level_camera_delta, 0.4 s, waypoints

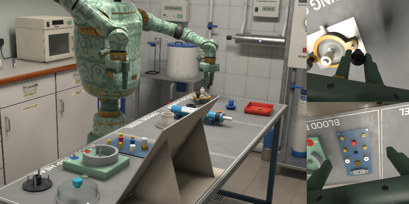R -131 377 1586, 0 100 0, 40 0 92, 110. L 328 499 2303, 0 100 1, 88 0 48, 25. Base. Camera 601, 1 26 97, 100 -3 0

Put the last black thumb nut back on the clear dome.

R500500500 L488508494500491501487 B500500500
